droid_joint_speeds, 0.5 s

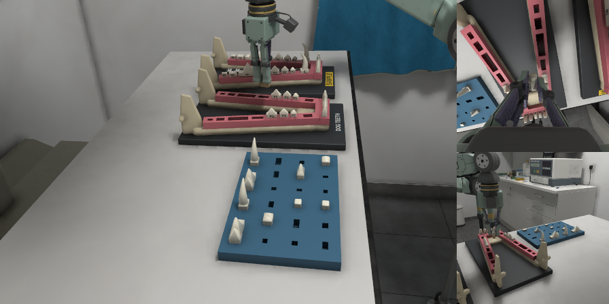R joints 63 101 -78 105 -75 98 -115, 692 -71 132, 0 1 -100, -35 -94 -1, 15. Torso joints 618. Camera 599 960 538, 16 -84 -52, -99 -15 -7

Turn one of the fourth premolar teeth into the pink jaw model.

[0.06, -0.05, -0.02, -0.05, -0.06, 0.01, -0.38, 0.92, 0.000]
